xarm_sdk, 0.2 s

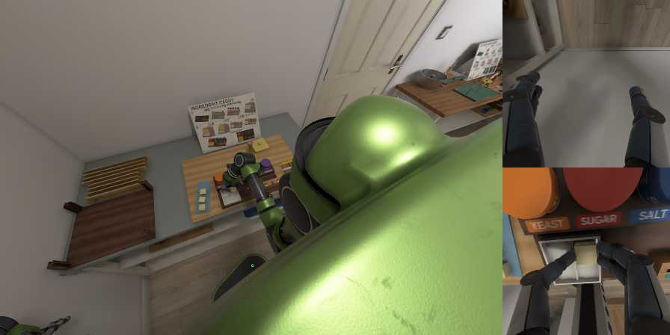R 453 -279 58, 2 0 -100, -40 -91 -1, 29, tips 0 -24 146, 12 23 146, -12 22 146. L 407 530 84, 11 8 -99, -86 50 -6, 126, tips 0 75 145, 12 -74 147, -12 -74 147. Base. Head -45 55. Camera 84 -50 871, 40 -40 -82, -70 -71 0
right.set_servo_cartesian([453.0, -279.0, 57.7, -179.5, -0.9, -23.8])
right.set_gripper_position(196)
right.move_thumb(0.0, -23.6, 145.8)
right.move_index(11.5, 22.7, 146.4)
right.move_middle(-11.5, 22.4, 146.3)
left.set_servo_cartesian([406.7, 529.9, 83.8, -176.7, 7.2, -119.7])
left.set_gripper_position(850)
left.move_thumb(0.0, 75.2, 145.4)
left.move_index(11.5, -74.1, 146.5)
left.move_middle(-11.5, -74.1, 146.5)
base.move(0.0, 0.0, 0.0)
head.move(-44.7, 55.2)

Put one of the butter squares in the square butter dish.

right.set_servo_cartesian([452.7, -278.6, 58.0, -179.5, -0.9, -23.8])
right.set_gripper_position(218)
right.move_thumb(0.0, -25.5, 145.7)
right.move_index(11.5, 25.2, 146.4)
right.move_middle(-11.5, 24.9, 146.3)
left.set_servo_cartesian([406.6, 530.0, 83.8, -176.7, 7.3, -119.7])
